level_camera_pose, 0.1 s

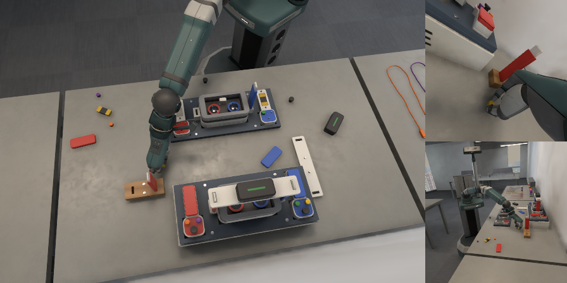R -142 810 255, -3 100 -2, -38 -3 -93, 4, tips 15 31 125, 16 56 125, 6 43 74. Base. Camera 826, 3 92 39, 100 -3 0
R464703314497600498462497407004t500500500i500500500m500500500 B500500500

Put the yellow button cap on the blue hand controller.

R466701314497600498463497407000t501510497i501492498m500500497
